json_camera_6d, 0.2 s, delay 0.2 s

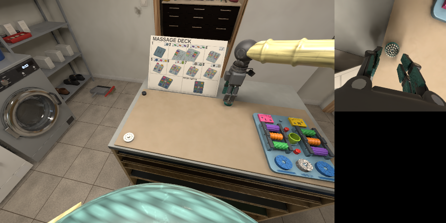R 321 -87 732, 1 68 73, -18 72 -67, 51. Camera 541, 0 -69 -73
{"arm": {"position": [0.321, -0.087, 0.732], "rotation": [0.984, 0.125, -0.125, -0.177, 0.718, -0.673], "gripper": 0.051}}

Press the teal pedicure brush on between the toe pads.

{"arm": {"position": [0.323, -0.086, 0.734], "rotation": [0.984, 0.128, -0.121, -0.176, 0.719, -0.672], "gripper": 0.051}}
